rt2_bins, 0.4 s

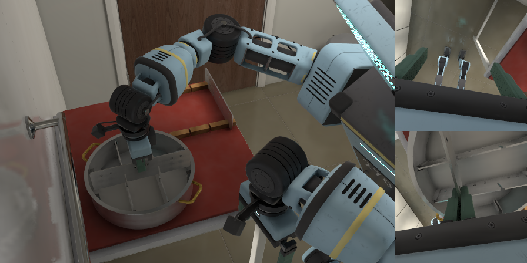R 591 -368 948, -1 0 -100, -18 -98 0, 3. L 498 14 1084, 0 0 -100, 0 -100 0, 110. Base. Camera 804 339 1805, -33 -62 -71, -88 47 0

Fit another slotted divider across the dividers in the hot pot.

0 129 127 119 128 128 128 255 128 128 128 128 128 128 0 128 128 128
